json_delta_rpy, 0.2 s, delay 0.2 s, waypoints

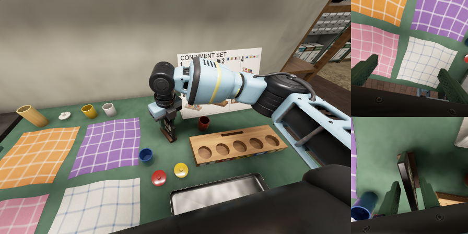R 509 -46 82, 1 -1 -100, 39 -92 1, 35. L 359 331 280, -1 0 -100, 0 -100 0, 110. Base. Head -12 48. Camera 206 -16 463, 65 -14 -74, -21 -98 0

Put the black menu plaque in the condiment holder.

{"right": {"rotation": {"roll": 0.8, "pitch": 0.4, "yaw": 0.3}, "grip": 0.27}, "left": {"position": {"x": 0.5, "y": -0.1, "z": -0.9}, "rotation": {"roll": -0.2, "pitch": -0.4, "yaw": 0.0}}, "base": {"forward": -0.4, "left": 0.6, "turn_left": 0.0}}
